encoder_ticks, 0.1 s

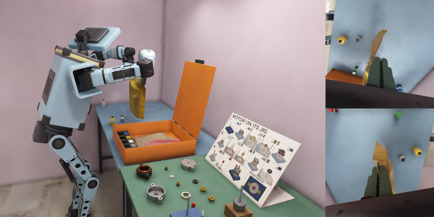R joints 122 23 -84 89 103 -96 -21, 496 -66 346, 0 10 -99, -100 1 0, 2. L joints 127 38 -91 96 108 -94 -32, 495 171 349, 0 -10 -100, 100 0 0, 3. Torso joints 461. Base. Camera -284 -1569 642, 52 81 -28, 85 -53 5
3433,2309,1096,3062,3223,959,1804,2,3494,2482,1017,3135,3272,981,1689,3,461,0,0,2048

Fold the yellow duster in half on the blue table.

3433,2309,1096,3061,3223,959,1803,0,3494,2482,1017,3135,3272,981,1689,4,461,0,0,2048
